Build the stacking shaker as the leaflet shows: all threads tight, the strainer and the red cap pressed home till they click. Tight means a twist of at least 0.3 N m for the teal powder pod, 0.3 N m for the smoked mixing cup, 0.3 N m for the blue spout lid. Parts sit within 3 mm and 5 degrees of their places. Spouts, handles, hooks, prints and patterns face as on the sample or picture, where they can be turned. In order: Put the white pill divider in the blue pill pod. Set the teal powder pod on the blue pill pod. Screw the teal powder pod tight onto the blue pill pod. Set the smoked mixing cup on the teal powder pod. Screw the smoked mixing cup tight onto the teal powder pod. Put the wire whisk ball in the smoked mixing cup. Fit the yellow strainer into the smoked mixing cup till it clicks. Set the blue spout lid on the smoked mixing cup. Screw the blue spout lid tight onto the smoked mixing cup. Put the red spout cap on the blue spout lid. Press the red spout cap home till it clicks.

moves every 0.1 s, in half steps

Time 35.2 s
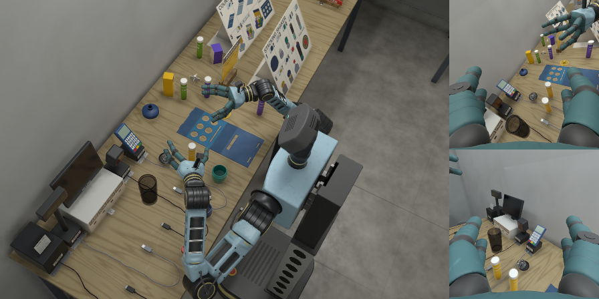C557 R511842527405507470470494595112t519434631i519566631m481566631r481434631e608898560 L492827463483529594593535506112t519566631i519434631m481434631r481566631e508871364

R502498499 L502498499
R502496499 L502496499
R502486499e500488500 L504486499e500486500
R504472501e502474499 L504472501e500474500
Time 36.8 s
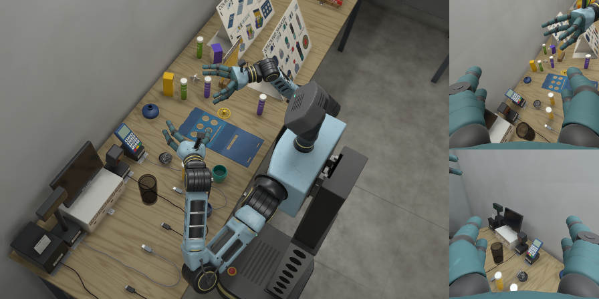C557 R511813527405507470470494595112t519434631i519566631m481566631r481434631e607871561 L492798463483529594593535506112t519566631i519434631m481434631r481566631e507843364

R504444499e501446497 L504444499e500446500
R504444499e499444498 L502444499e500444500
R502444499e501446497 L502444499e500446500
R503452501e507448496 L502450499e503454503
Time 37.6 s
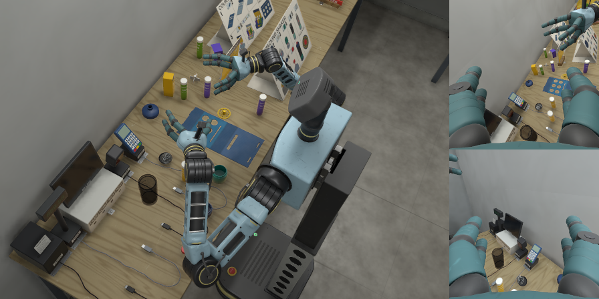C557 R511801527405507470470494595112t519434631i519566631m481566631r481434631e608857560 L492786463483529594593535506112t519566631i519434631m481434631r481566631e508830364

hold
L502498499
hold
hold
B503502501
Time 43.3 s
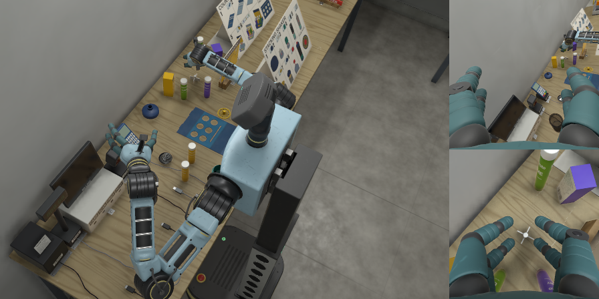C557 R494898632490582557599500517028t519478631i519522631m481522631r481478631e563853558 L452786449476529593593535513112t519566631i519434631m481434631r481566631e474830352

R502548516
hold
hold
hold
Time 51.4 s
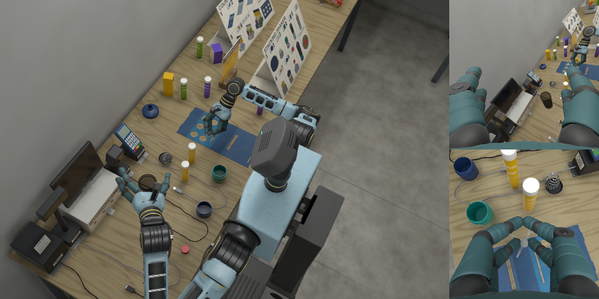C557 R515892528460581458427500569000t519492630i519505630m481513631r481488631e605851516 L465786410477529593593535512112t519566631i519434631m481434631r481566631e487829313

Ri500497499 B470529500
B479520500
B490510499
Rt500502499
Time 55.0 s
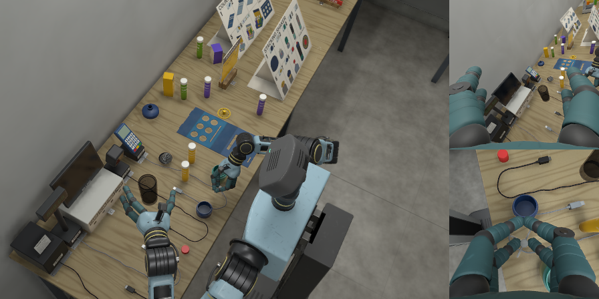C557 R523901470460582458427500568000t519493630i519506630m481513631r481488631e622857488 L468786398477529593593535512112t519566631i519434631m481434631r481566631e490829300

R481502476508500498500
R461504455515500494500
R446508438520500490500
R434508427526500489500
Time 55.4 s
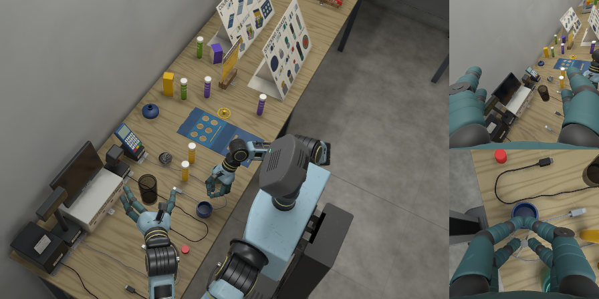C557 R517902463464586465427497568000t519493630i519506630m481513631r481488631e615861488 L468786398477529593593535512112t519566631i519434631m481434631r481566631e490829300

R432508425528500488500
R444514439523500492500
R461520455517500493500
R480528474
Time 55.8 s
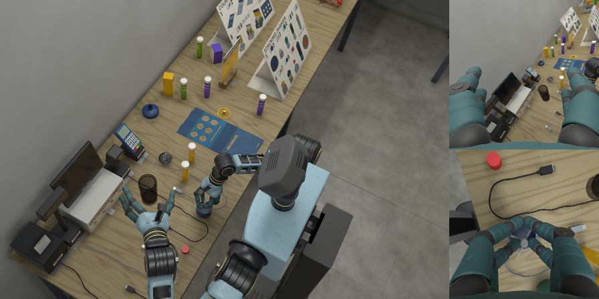C557 R508905454468592476427493568000t519493630i519506630m481513631r481488631e600868484 L468786398477529593593535512112t519566631i519434631m481434631r481566631e490829300

R493528489
R499522498
hold
hold
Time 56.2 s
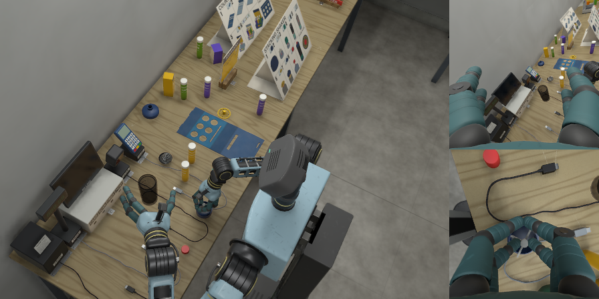C557 R507909453469592477427492567000t519493630i519506630m481513631r481488631e598869482 L468786398477529593593535512112t519566631i519434631m481434631r481566631e490829300

hold
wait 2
R504504501
R504508501500502500500
R504510499
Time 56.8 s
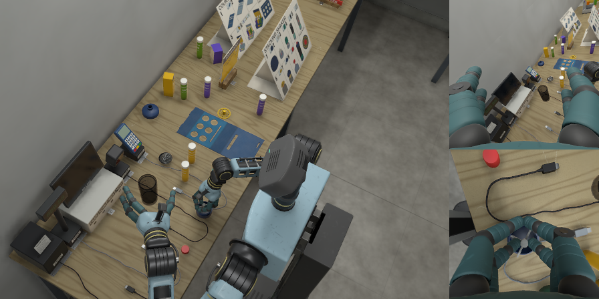C557 R507909453469592477427492568000t519493630i519506630m481513631r481488631e599869482 L468786398477529593593535512112t519566631i519434631m481434631r481566631e490829300

R501510498496502501500
R502508501485500506500
R506506507475500513500
R510504514469500515500
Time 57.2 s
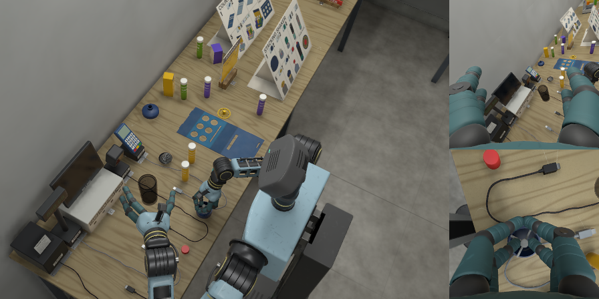C557 R507911453467590471427495568000t519493630i519506630m481513631r481488631e601869482 L468786398477529593593535512112t519566631i519434631m481434631r481566631e490829300

R511504516467500517500
R508506514475500513500
R505508509
R503510503
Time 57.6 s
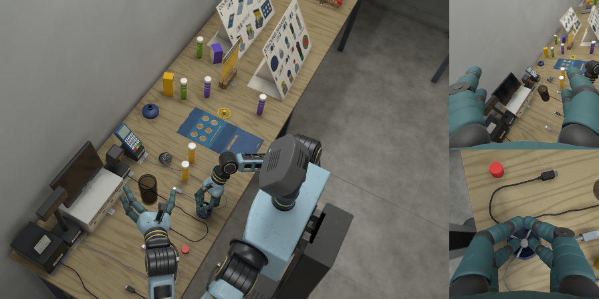C557 R508912455460582458427500569000t519493630i519506630m481513631r481488631e607867483 L468786398477529593593535512112t519566631i519434631m481434631r481566631e490829300

R501512502
R502514499
R502514499
R502514499
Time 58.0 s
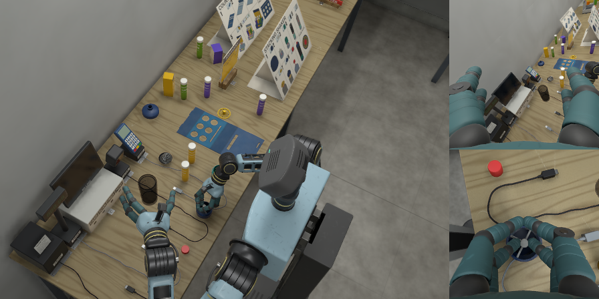C557 R508914455460581458427500569000t519493630i519506630m481513631r481488631e607867483 L468786398477529593593535512112t519566631i519434631m481434631r481566631e490829300

R502514499
R502514499
R502514499
R502514499
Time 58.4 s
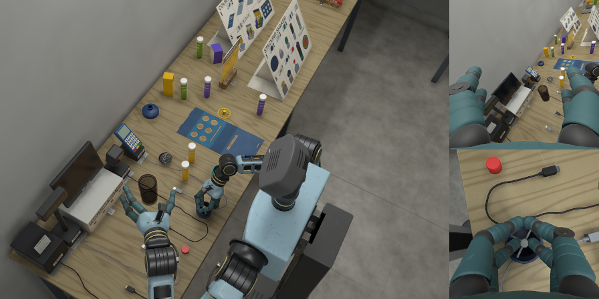C557 R508916455460581458427500569000t519493630i519506630m481513631r481488631e607867482 L468786398477529593593535512112t519566631i519434631m481434631r481566631e490829300

R504514501
R504510501
hold
R502502499
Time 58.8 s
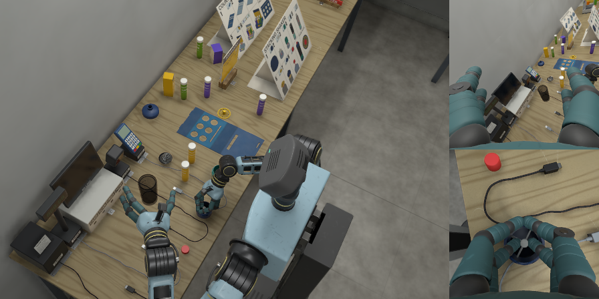C557 R508918455460581458427500569000t519493630i519506630m481513631r481488631e607867482 L468786398477529593593535512112t519566631i519434631m481434631r481566631e490829300

Rr500506498
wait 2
Ri500497499
Rt500498500i500501500m500497499r500502499
Rt500493501i500508501m500502500r500498500
Rt500491501i500510501m500504500r500496500
Rr500496500
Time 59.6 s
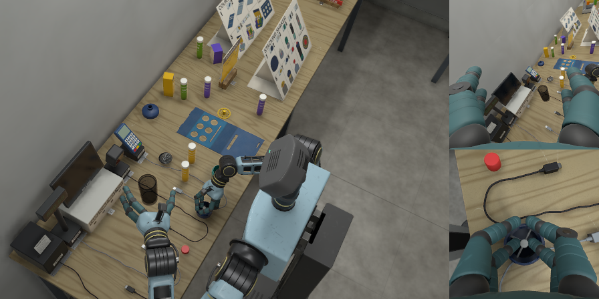C557 R508918454460581458427500569009t519487631i519512631m481513631r481487631e607867482 L468786398477529593593535512112t519566631i519434631m481434631r481566631e490829300

Rt500497500i500505500m500505500r500495500
Rr500495501
Rm500506501r500494502
R502498501r500494502
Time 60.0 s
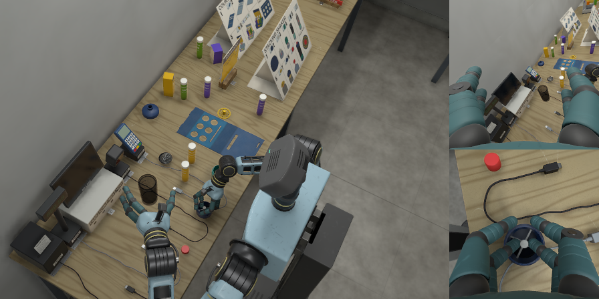C557 R508918454460581458427500569016t519484631i519516631m481514630r481487630e607867482 L468786398477529593593535512112t519566631i519434631m481434631r481566631e490829300

R502486501m500507502r500493502
R502476501r500493502
R502466501r500493502
R502466501m500501500r500499500
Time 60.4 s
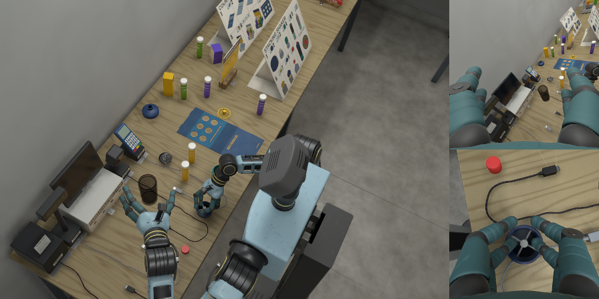C557 R508915455460581458427500569017t519484631i519516631m481519632r481480632e607867483 L468786398477529593593535512112t519566631i519434631m481434631r481566631e490829300

Rm500498500r500503500
R502488499m500497499r500504499
hold
hold
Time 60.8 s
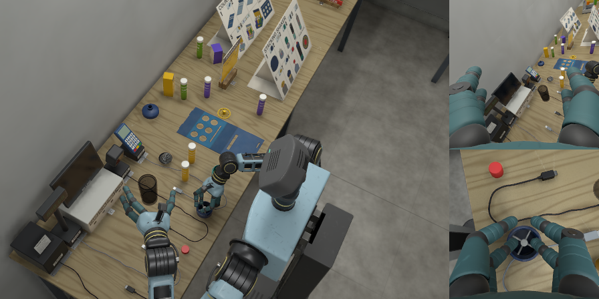C557 R508912455460581458427500569017t519484631i519516631m481517631r481483631e607867483 L468786398477529593593535512112t519566631i519434631m481434631r481566631e490829300

R502482501t500496500i500503500m500502500r500497500
R504464507504492501500t500484500i500515500m500515500r500485500
R513446534524464506500t500473500i500527500m500526500r500473500
R526438565544432511500t500476500i500525500m500525500r500475500
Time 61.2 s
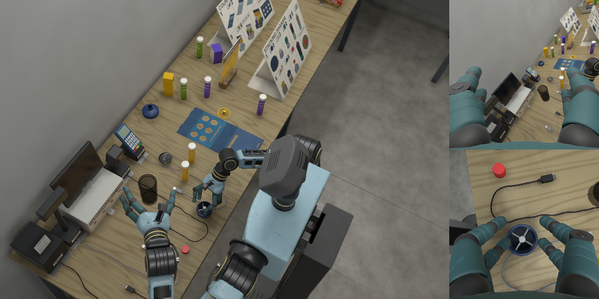C557 R509907457462583459422495562054t519463632i519534632m481534632r481466632e606866486 L468786398477529593593535512112t519566631i519434631m481434631r481566631e490829300

R536448594559400511500i500517499r500483499e475444598
R542464609563382510500
R544482614564372505500
R544494614561368502500
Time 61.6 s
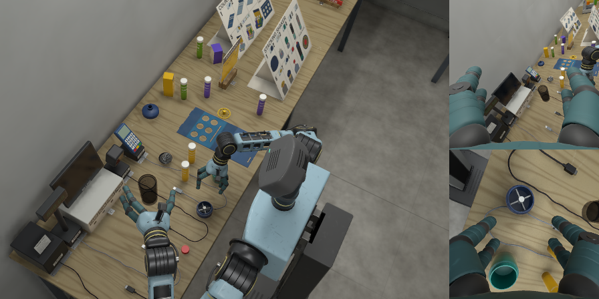C557 R516901474479594472402478499075t519454631i519546631m481545631r481454631e603856501 L468786399477529593593535512112t519566631i519434631m481434631r481566631e490829300

R545504612560368498500
R544512606555374495500
R539522595545388492500
R533528580535406490500
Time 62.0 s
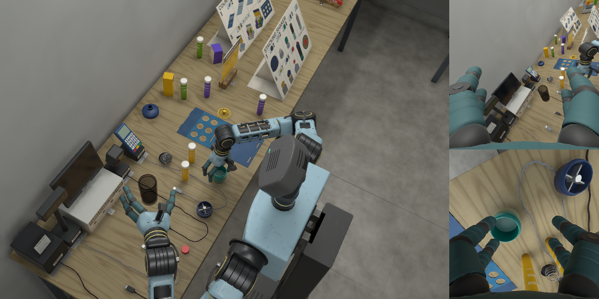C557 R522904491494599492426490433076t519454631i519546631m481545631r481454631e601846510 L468786398477529593593535512112t519566631i519434631m481434631r481566631e490829300

R524528558524430489500
R517522539514452492500
R510514520
hold
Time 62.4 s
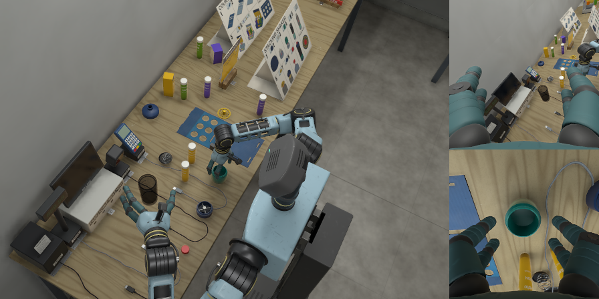C557 R525907498500600499446499416076t519454631i519546631m481545631r481454631e600844512 L468786399477529593593535512112t519566631i519434631m481434631r481566631e490829300

R502502501502496499500
hold
hold
hold
R502512499
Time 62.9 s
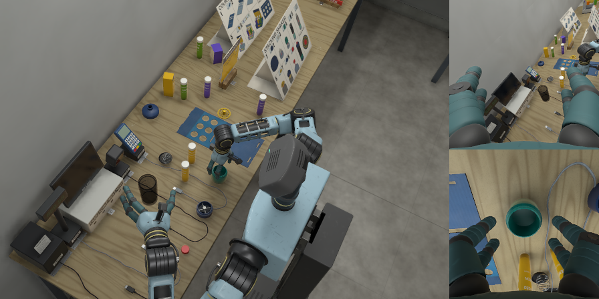C557 R525908498500600500447500415076t519454631i519546631m481545631r481454631e600844512 L468786398477529593593535512112t519566631i519434631m481434631r481566631e490829300

R502528501
R502546501
R502556501
R502554499
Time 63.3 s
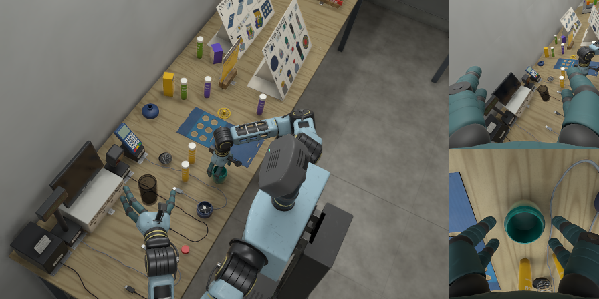C557 R525913498500600500447500415076t519454631i519546631m481545631r481454631e599846511 L468786398477529593593535512112t519566631i519434631m481434631r481566631e490829300

R504546499
R502528499
R502514499
hold
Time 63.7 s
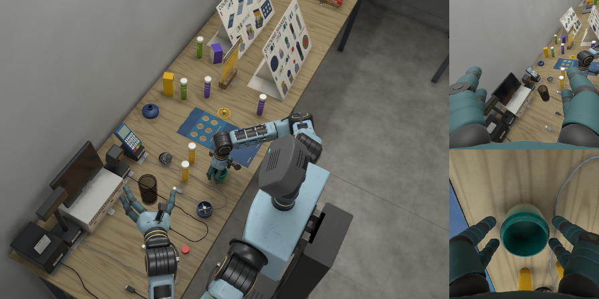C557 R525919498500600500447500415076t519454631i519546631m481545631r481454631e599848509 L468786398477529593593535512112t519566631i519434631m481434631r481566631e490829300

hold
hold
Rt500504500i500494500m500495500r500505500
hold
Rt500504500r500505500
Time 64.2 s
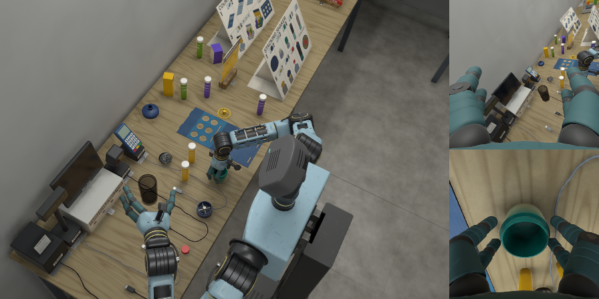C557 R525920498500600500447500415069t519457631i519542631m481543631r481457631e599848509 L468786398477529593593535512112t519566631i519434631m481434631r481566631e490829300

Rt500504500i500495500m500495500r500505500
Rt500504500i500495500m500495500r500505500
Rt500505500i500495500m500495500r500505500
Rt500505500i500495500m500495500r500505500
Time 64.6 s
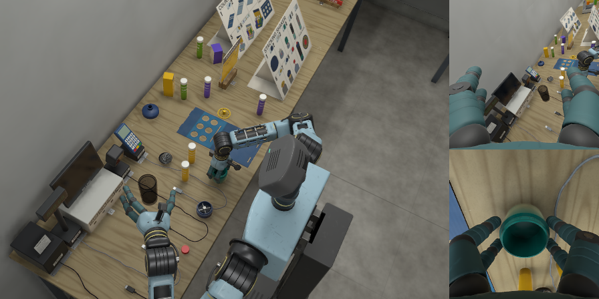C557 R525920498500600500447500415059t519462631i519537631m481537631r481462631e599848509 L468786398477529593593535512112t519566631i519434631m481434631r481566631e490829300

Rt500505500i500495500m500495500r500505500
Rt500500499i500499500m500495500r500505500
Rt500499500m500499500r500501500
Rt500514498i500479496m500480496r500520496
Rt500528492i500460486m500462486r500539486
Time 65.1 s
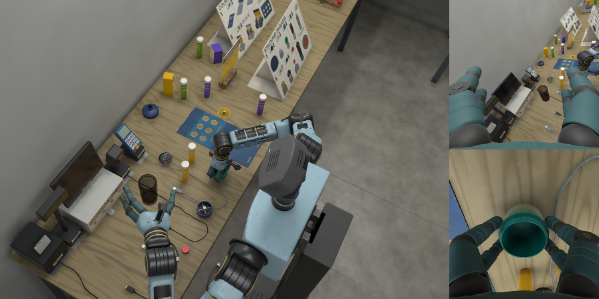C557 R525920498500600500447500415054t519465631i519534631m481533631r481466631e599848509 L468786398477529593593535512112t519566631i519434631m481434631r481566631e490829300

Rt500537486i500449474m500449473r500551474
Rt500535487i500449474
Rt499533488
Rt499533488
hold
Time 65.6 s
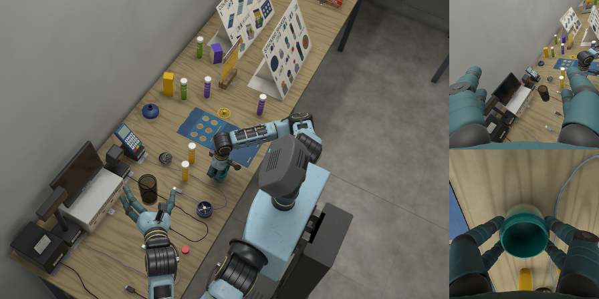C557 R525920498500600500447500415050t519467630i519534631m481532631r481468631e599848509 L468786398477529593593535512112t519566631i519434631m481434631r481566631e490829300

hold
R502484499
R502470499
R502458499
R500456500
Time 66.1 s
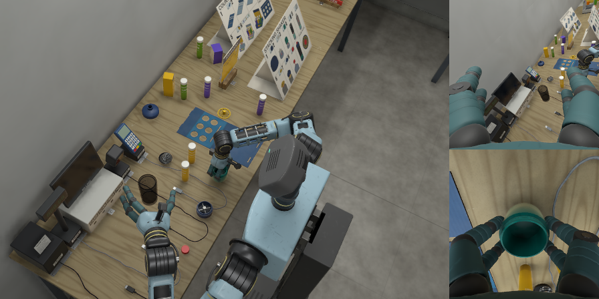C557 R525916498500600500447500415051t520467630i519534631m481531631r481470630e599847510 L468786398477529593593535512112t519566631i519434631m481434631r481566631e490829300

R502466499m500452474r500547476
Rm500456476r500543478
Rm500458478r500541479
Rm500461479r500537480
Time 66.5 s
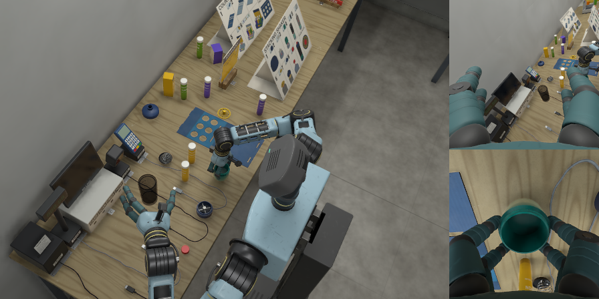C557 R525912498500600500447500415057t520464630i519537631m481524629r481476630e600845511 L468786398477529593593535512112t519566631i519434631m481434631r481566631e490829300

Rm501462480r501536481
hold
Re495492505
Re489472520
R500498500e483456530
Re479446535
